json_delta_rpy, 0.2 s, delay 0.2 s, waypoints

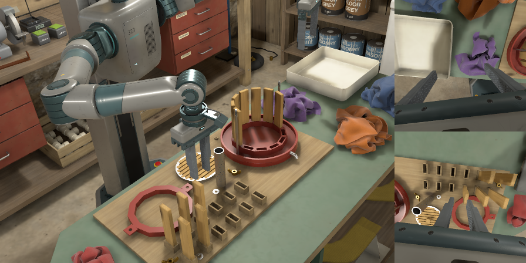R 642 -457 205, 0 1 -100, -28 -96 -1, 34. L 666 339 257, 0 0 -100, 0 -100 0, 128. Base. Camera 1143 -1193 967, -46 68 -58, 86 51 -9

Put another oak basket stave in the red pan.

{"right": {"position": {"x": -1.6, "y": -19.8, "z": -69.7}, "rotation": {"roll": -0.5, "pitch": -0.4, "yaw": 1.5}}, "left": {"position": {"x": 0.2, "y": 0.4, "z": -0.3}}, "base": {"forward": -0.4, "left": -0.4, "turn_left": 0.0}}
